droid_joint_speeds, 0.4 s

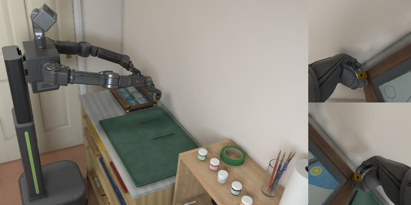R joints 81 17 -108 42 83 -35 26, 727 -154 898, 0 0 -100, 99 16 0, 22, tips 13 22 105, 20 56 106, 5 56 105, -8 33 55, -18 33 50. L joints 76 16 -93 45 55 -49 54, 723 156 898, 0 0 -100, -99 -16 0, 21, tips 13 -21 105, 20 -56 106, 5 -55 105, -8 -33 55, -18 -33 50. Torso joints 769. Base. Camera -142 -1773 2000, 40 75 -52, 90 -44 6

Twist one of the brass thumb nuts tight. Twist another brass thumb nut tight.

[0.11, -0.13, -0.31, 0.06, -0.40, -0.24, 1.23, 0.96, 0.005, 0.042, -0.014, -0.002, -0.017, -0.007, 0.000, -0.016, -0.008, 0.000, 0.000, -0.004, 0.002, 0.000, -0.005, -0.02, 0.10, 0.06, -0.03, 0.55, 0.31, -1.10, 0.96, 0.007, -0.059, -0.025, -0.005, 0.025, -0.011, 0.000, 0.026, -0.012, 0.000, 0.000, -0.008, 0.002, 0.000, -0.007, -0.001, 0.000, 0.000, 0.000]
